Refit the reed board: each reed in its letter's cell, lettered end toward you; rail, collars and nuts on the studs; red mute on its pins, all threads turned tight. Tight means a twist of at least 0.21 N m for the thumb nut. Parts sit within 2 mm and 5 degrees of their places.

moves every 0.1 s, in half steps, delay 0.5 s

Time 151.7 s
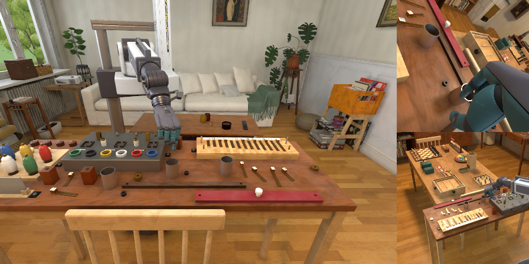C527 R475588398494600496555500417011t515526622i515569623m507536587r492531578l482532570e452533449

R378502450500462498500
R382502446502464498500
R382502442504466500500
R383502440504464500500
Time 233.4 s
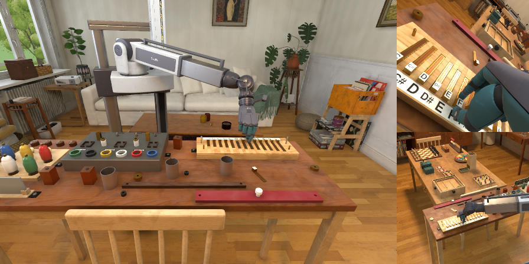C527 R557599435500600503500503400000t515534622i515566622m507532573r492529566l483531557e529542477

Rm500501503r500501503
Rr500501503
Rm500501503l500501502
Rm499501503
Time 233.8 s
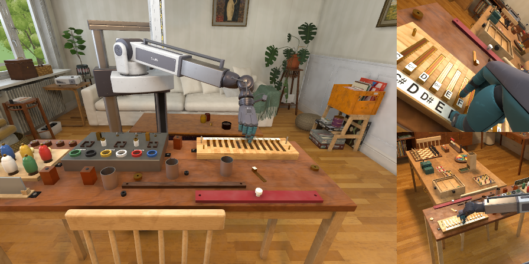C527 R557599435500600503500503400011t515526622i515570623m507534581r491530573l482531564e529542477

R498496502
R498478500l500501502
R497458494500498498500
R495450467500492500500
R491452435498484500500
R488472407496478500500
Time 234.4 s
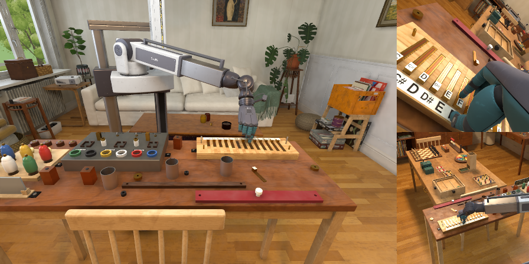C527 R557599435500600503500503400011t515526622i515569623m507536585r491531578l482531569e529542477

R485490392494474498500
R486500386494472498500
R485504388494472499500
R487516399494474498500
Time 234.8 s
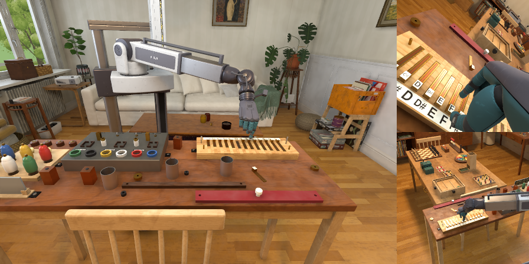C527 R556591432500600503503503400012t515526622i515569623m506536587r491531578l482532570e528536474

R487532417494478498500
R490542449
R494542479496496498500
R498528498498498498500
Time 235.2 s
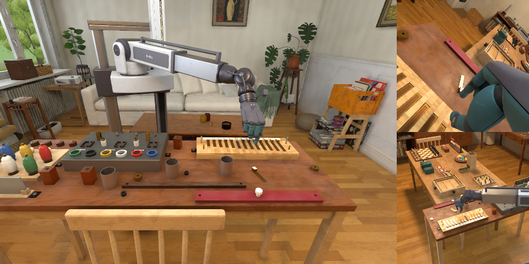C527 R554588410500600501521501402012t515526622i515569623m506536587r491531578l482532570e523533455

R498510502
hold
hold
R500518502
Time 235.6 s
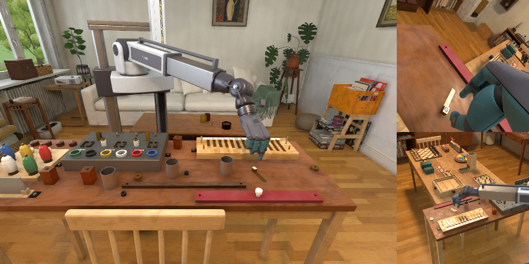C527 R553593392501600498536498407012t515526622i515569623m506536587r491531578l482532570e518539438

R500536504
R500542504
R500536502
R498520500
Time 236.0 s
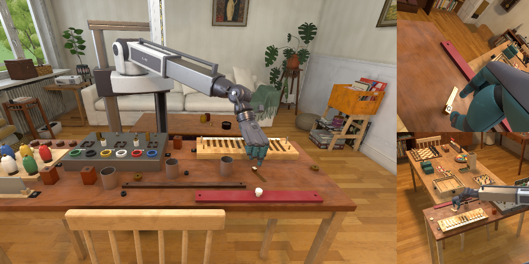C527 R552597391502600497537497407012t515526622i515569623m506536587r491531578l482532570e518542438

hold
R498500502
Rt500501500i500496500
Rt501505500i501493499
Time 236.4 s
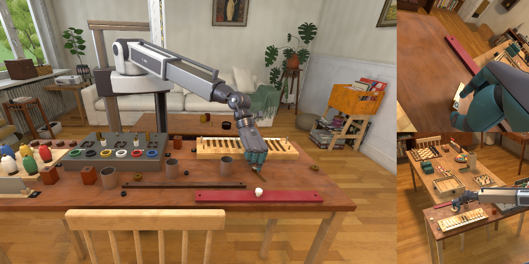C527 R553604392502600497537497407012t515526622i515569623m506536587r491531578l482532570e518547438

hold
Rt500504500
Rt500504500i500501500
Rt500504500
Rt500504500
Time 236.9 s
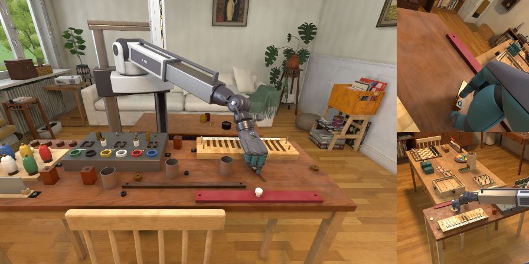C527 R553605391502600497537496407011t515526622i515569623m506536587r491531578l482532570e518550438

Rt500504500i500502500
Rt500504500
Rt500504500i499506501
Rt500504500i499506501
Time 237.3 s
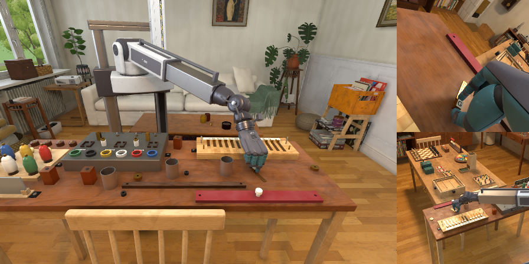C527 R553605391502600497537497407003t515531622i516563622m506536587r491531578l482532570e518550438

Rt500504500
Rt500504500i500502500
Rt500504500i500501500
Rt499504500
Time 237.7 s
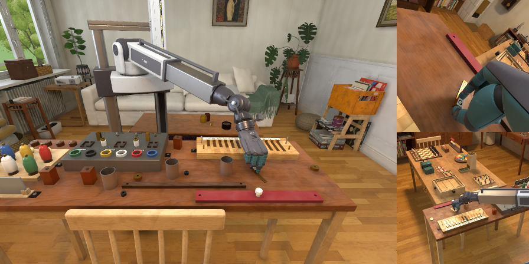C527 R553605391502600497537497407000t515536622i516565622m506536587r491531578l482532570e518550438

Rt500503498i501492499l501500500
Rt501509496i502485498m501498496r500499497l501500498
Rt499503499i500494499m501500500r499500500l500501501
Rt500505498m501500500l500501501
Rt501511495i501493498m500499497r500499497l501500499
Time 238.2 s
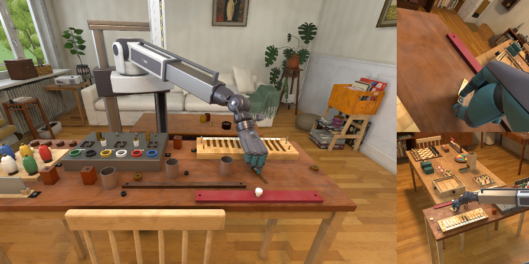C527 R553605391502600497537497407000t516540623i515571623m506537587r491531578l482532570e518550438

Rt501517492i502486497m500498496l502499496
Rt501515493m500498496
Rm500498496r500499496l502500496
Rm500498496r500499496l502500496
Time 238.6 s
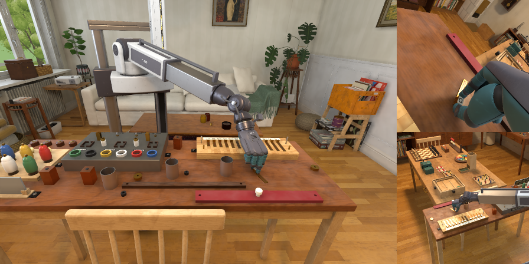C527 R553605391502600497537497407000t516540623i515566623m506536586r491531577l482532570e518550438

Rm500498496r500499496
Rm500498496r500499496l501499496
Rm500499496r500499496l500499496
R498496502
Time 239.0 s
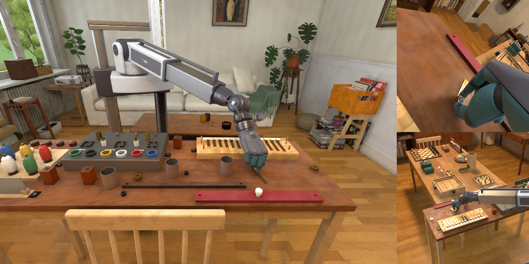C527 R553605391502600497537497407000t516542621i515567623m506536584r491530575l483531566e518550438

R498476502t500514494m500499496r500499496l500500498
R498452506500502500500m500499496r500500496l500501498
R494428526498506504500
R492418551496510506500m501499496r500500497
R487440583493516507500m501499496r500500497
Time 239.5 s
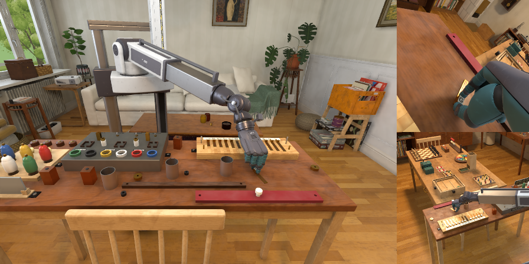C527 R553605391502600497537496407000t516542621i515566623m506535581r492529570l484530560e518550438

R481470607493520509500
R480490617493524511500i502485497m500499496
R480498619493524513500
R480504615493522513500m500499496r500501498
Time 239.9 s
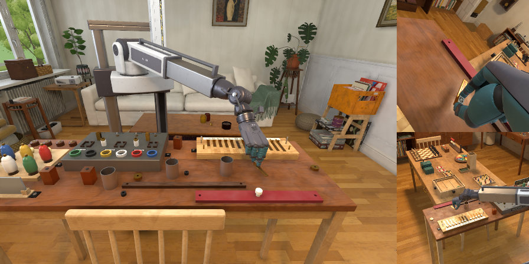C527 R552596393500600496535496406000t515542621i515567623m506535578r492528566l483531557e518542440

R481510603493520511500
R488526569497514508500
R495538536499508506500
R497528514
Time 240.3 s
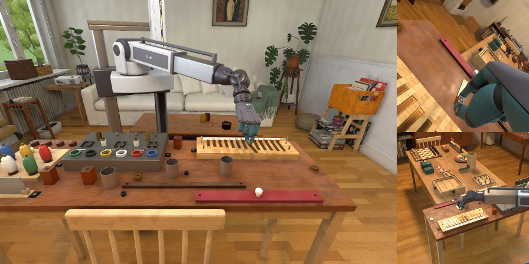C527 R549588414493599492522493403000t515542621i515567623m507534574r492528565l483531557e520535462

hold
hold
Rt502513495
R500502500500502500500
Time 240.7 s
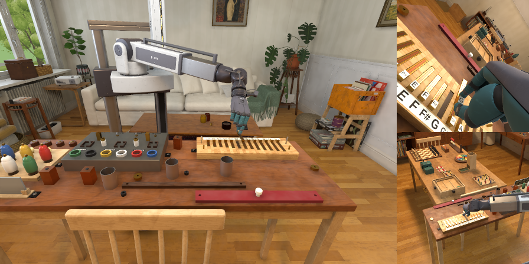C527 R544590434485598488509489401000t515542621i515566623m507533571r492529564l483531557e522538482

R500514500502508500500
R500526500502514500500
R500526500502510500500
R500518502
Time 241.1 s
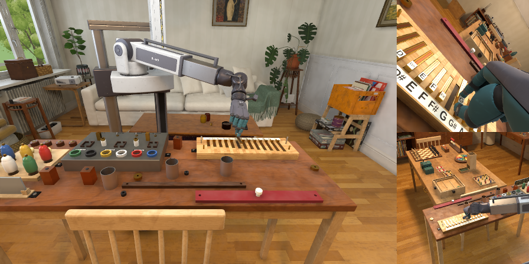C527 R544593436483598488507490401000t515542621i515566623m507533571r492529564l483531557e523541484

R501510506
R503504508500502496500
R498502506506502482500
R492502501511500469500
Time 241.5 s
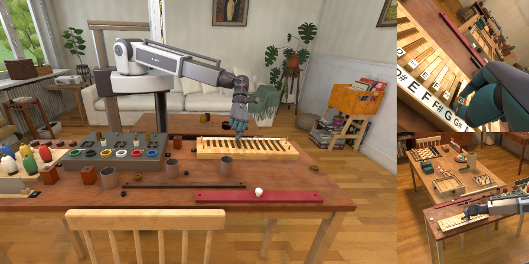C527 R545597435482598491501491400000t515541622i515566623m507533571r492529564l483531557e525543483

R488502497508498475500
R490504497503500486500t503509496i502489498r500500499
Rt500504499i500496500
Rt499500500i500501500r499500500
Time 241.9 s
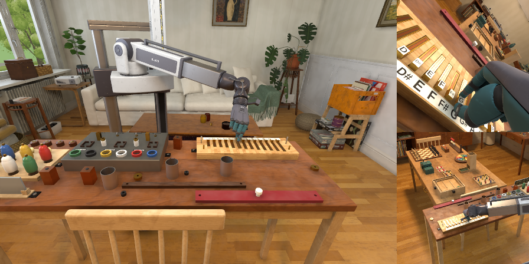C527 R545599436484598492499492400000t514542622i515566623m507533571r492529564l483531557e526545483

Rt499500500r499500500
Rt499499500i500501500r500500499
Rt499498500i500501500r500500499
Rt499496500i500503500
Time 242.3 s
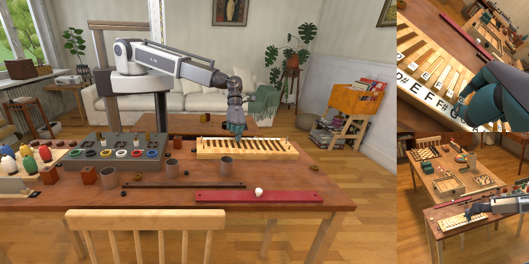C527 R544599436500600497498497400000t515542622i515567623m507533571r492529564l483531557e518544481

Rt499489500i500507500m500500504r500500503l500500504
Rt500483500i500506500m500501506r500501506
Rt500480501i500503500m499502511l500500509
Rt500482501i500499500m499501506l500499507
Rt500486501i500498500m499500507r499501503l500501508
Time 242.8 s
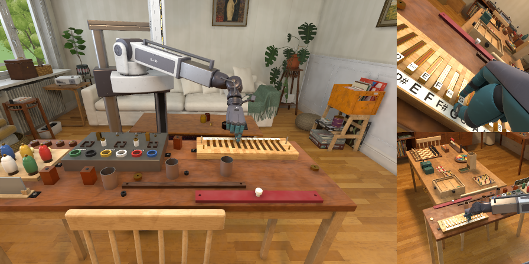C527 R544599436500600497498497400000t515541621i515569623m507533571r492529565l483531557e518544481

Ri500497500m500501506r499501503
Ri500497500r499501503l500502504
Rt500501501i500497500r500501503
Rt500507501i500497500m500501502l500501502
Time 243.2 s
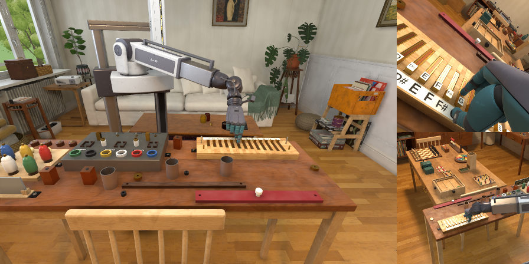C527 R544599436500600497498497400009t515530620i515575623m507534577r492530570l483531561e518544481

Rt500509501r500500502l501501502
Rt500508500m500501501
Rt501507500
R498502500t501507499
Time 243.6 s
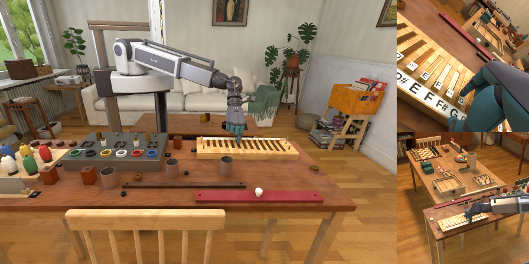C527 R544599436500600497498497400021t515517621i515572623m506535585r491531575l482531568e518544481

Rt501508499
Rt501508498
Rt501509498
R498498498
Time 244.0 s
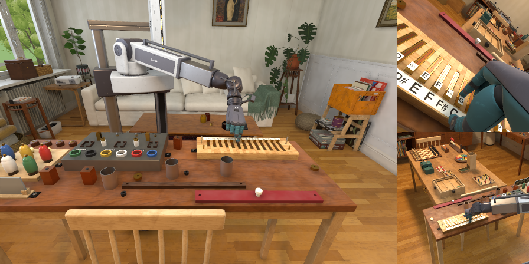C527 R544599436500600497498497400015t515522623i515569623m506536587r491531578l482532570e518544481

R496474498t501510498
R491450489i500501500
R467444461t500500499i500502500
R444456431500498500500t500494501
R427476412
R420492401502498500500t500495501
R418500397
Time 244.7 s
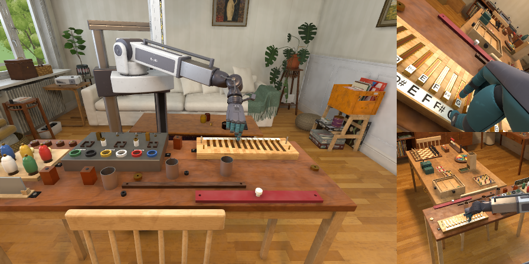C527 R544595435500600497498497400008t516530621i515569623m506536587r491531578l482532570e518542480

R418500399
R416500399500498500500
R418500399
R416500397500498500500
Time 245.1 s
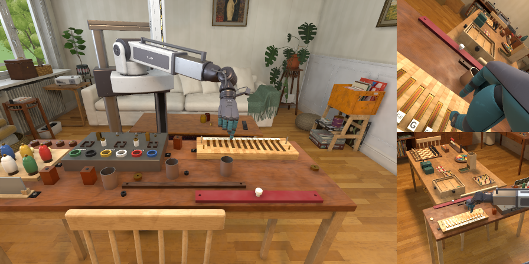C527 R532588420500600498500498400013t515526622i515571623m506536587r491531578l482532570e508534469

R418502399
R424514405500500500500
R435528418
R456542448500500500500
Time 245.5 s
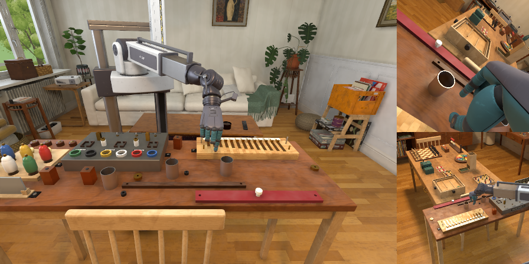C527 R515588397500600499501499400015t515524622i515571623m506536587r491531578l482532570e494534450

R480548478
R494534498
R498512502498500500500
hold
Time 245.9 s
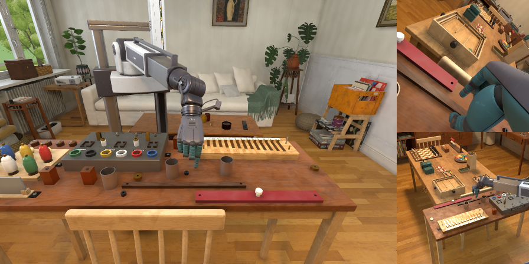C527 R499590375500600500502500400015t515524622i515571623m506536587r491531578l482532570e480534430

hold
R500520500
R502538500
R502542502
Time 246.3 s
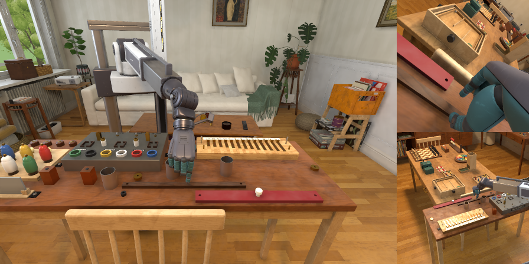C527 R495598370500600500502500400015t515524622i515571623m506536587r491531578l482532570e476541423

R500534502
R498520502
R498506502
hold
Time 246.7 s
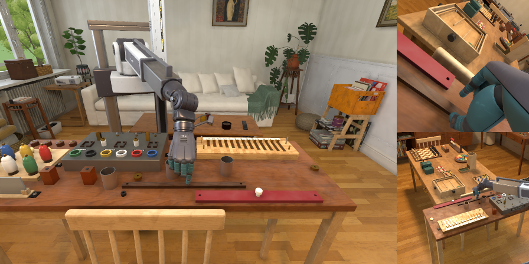C527 R495600370500600500502500400015t515524622i515571623m506536587r491531578l482532570e476543423

Rt499504500i500493499
Rt500506500i501492499
hold
Rt500505500i500498500
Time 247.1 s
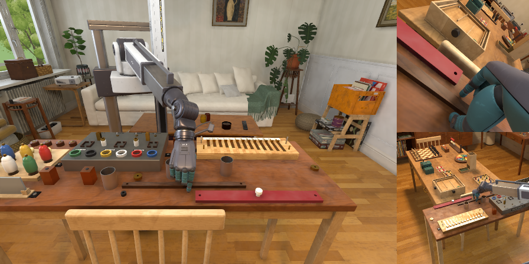C527 R495606370500600500502500400014t515524622i515571623m506536587r491531578l482532570e476549423

Rt500505500i500501500
Ri499500500
Rt500505500i500498500
Rt500505500i500497500
Rt500500499
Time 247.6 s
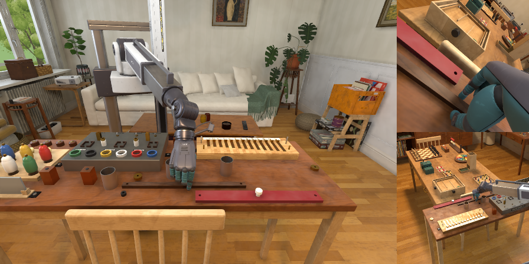C527 R495606370500600500502500400007t515529622i516564622m506536587r491531578l482532570e476549423

Rt500505498i500496500m500500499
Rt501511496i501491498m500499496r500499496l501499497
Rt502516494i502486497m500498496
Rm500498496r500499496l502499496
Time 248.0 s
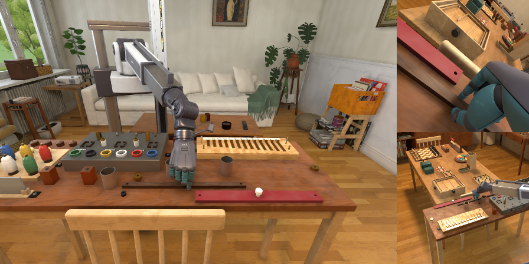C527 R495606370500600500502500400002t515533623i516564622m506536587r491531578l482532570e476549423

Rt501515494i502485496m500498496r500499496l502500496
Rt501516494m500498496r500499496l502500496
Rm500499496r500499496l501499496
Rm500499496r500499496l501499496
R498486500m500499496r500499496l500499496
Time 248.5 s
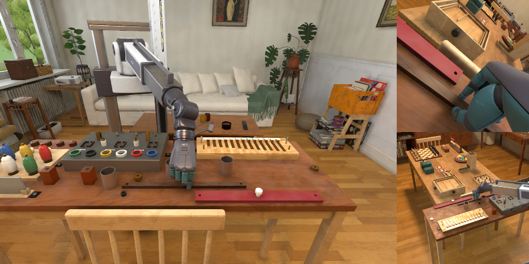C527 R495606370500600500502500400000t515534622i516563622m507535584r492531575l482532568e476549423

R498464500m500499496r500499496
R503438506m500499496r500499496l500500498
R513416517m500499496r500500496l501501498
R530414531
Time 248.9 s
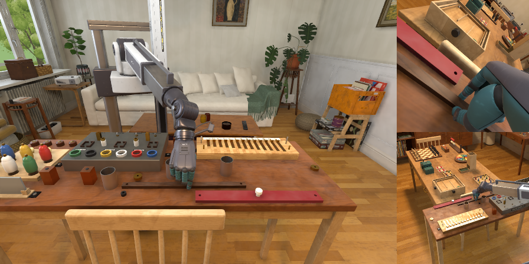C527 R495606370500600500502500400000t515534622i516562622m507533579r492530572l483531563e476549423

R546428548500500502500m500500497r500500497
R561452561500500504500
R568476570500500504500
R572492574502500504500
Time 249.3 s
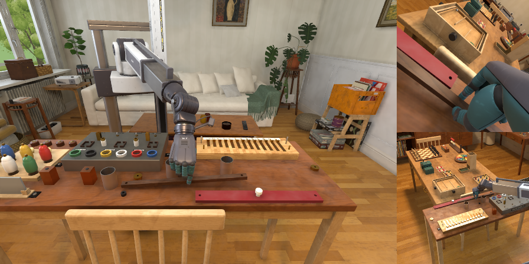C527 R496599371500600500502500400000t515535622i516562622m507532574r492528568l483530559e476543423

R574498575t503515494m500501499r500501498
R574500575500500502500
R572500574500500502500
R572500574502500504500
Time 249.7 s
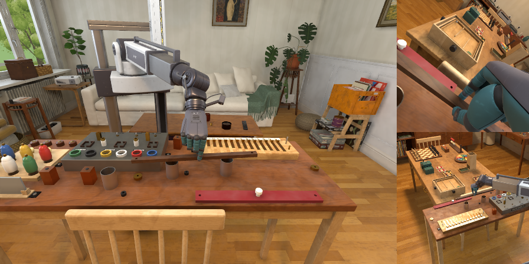C527 R505584380498600499502499400000t515535622i516562622m507532571r492528565l484531557e485530432

R574500575502500504500
R574500575
R572500574500500502500
R572500574500500504500
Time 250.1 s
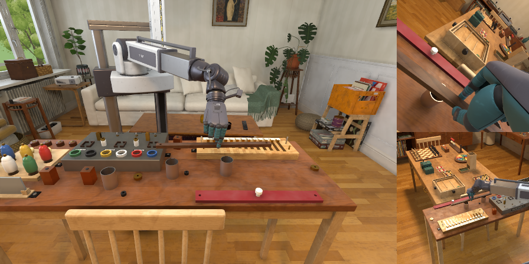C527 R521583396496600499502499400000t515535622i516562622m507533570r492529565l484531557e499529446

R572500574
R559506561502500502500
R537518539
R516520519
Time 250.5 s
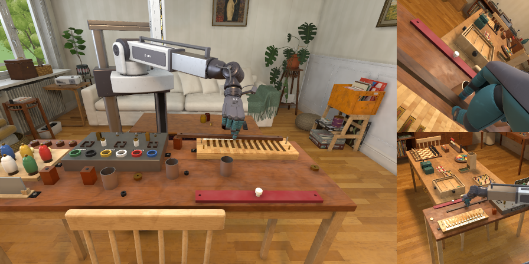C527 R537583412493600500502500400000t516535622i516562622m507533570r492529564l484531557e514529459

hold
hold
hold
R498500502
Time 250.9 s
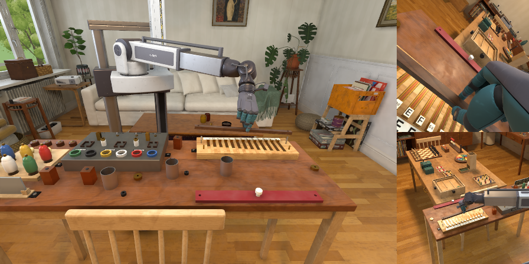C527 R552583427491600499501499400000t516535622i516562622m507533570r492529564l484531557e528530471

hold
R496504502500498496500
R496506502501498490500t501515495
R494508501501498488500
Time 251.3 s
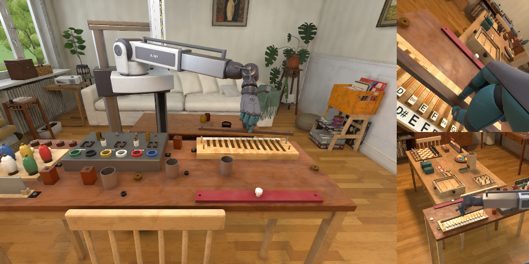C527 R554586430490600500501500400000t516535622i516562622m507533570r492529564l484531557e531532473

R494508503501498490500
R496506502499500494500
R498506502498500496500
R498506500500498498500
hold
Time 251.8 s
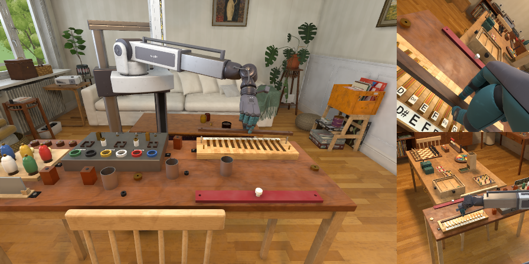C527 R554586430494600500502500400000t516535622i516562622m507533570r492529564l484531557e529532473

R498502502
R498504504
R498508502
R498508502
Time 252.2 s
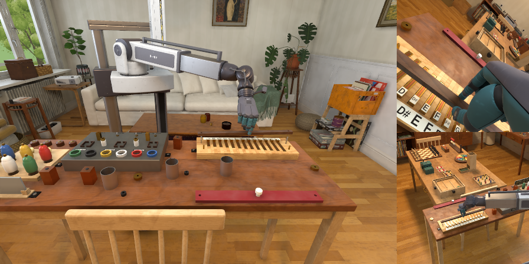C527 R554588430499600500503500400000t515535622i516562622m507533570r492529564l484531557e526534473

hold
hold
hold
R498494502500502498500
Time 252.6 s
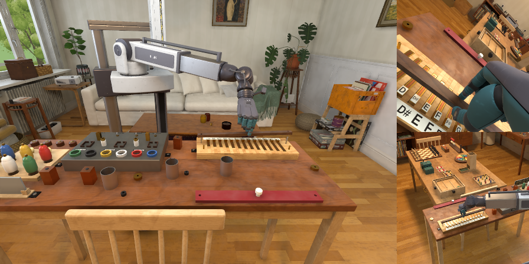C527 R554589430499600500504500400000t515535622i516562622m507533570r492529564l484531557e525535473

R498488502
R498486502500504496500
R498490502501504494500
hold
R498502502
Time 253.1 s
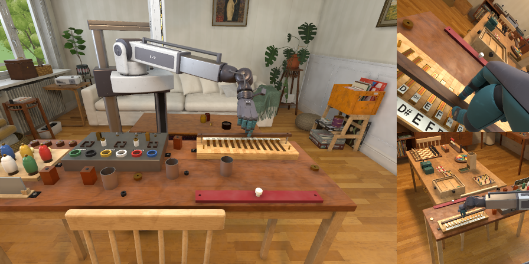C527 R554590430499600500504500400000t515535622i516562622m507533570r492529564l484531557e526536473

R498504502
R498504500
R498504502
R498506502500500498500
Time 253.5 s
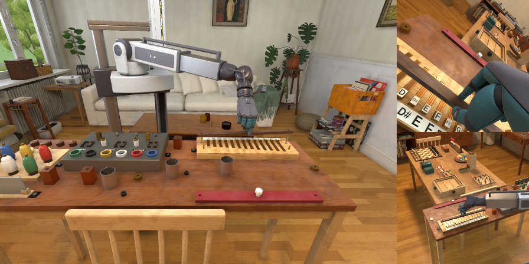C527 R554588430502600501501501400000t515535622i516562622m507533570r492529564l484531557e525534473

R498506502
R498506502
R498504502
hold
